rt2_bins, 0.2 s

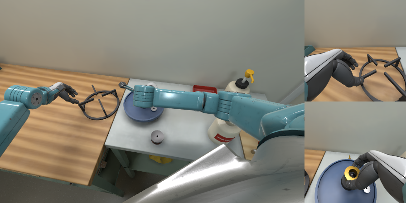R 503 -202 97, 39 17 -91, 40 -92 0, 45, tips 15 15 124, 24 75 125, 6 75 125. L 634 87 113, 2 -42 -91, -100 -4 0, 37, tips 15 -21 124, 21 -72 125, 4 -73 125. Base. Head -28 52. Camera 107 -35 607, 54 -29 -79, -47 -88 0

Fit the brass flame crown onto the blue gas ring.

0 128 128 124 128 128 128 175 128 128 128 128 128 128 128 128 128 128 128 128 128 128 128 159 128 128 128 128 128 128 128 128 128 128 128 128 128 128
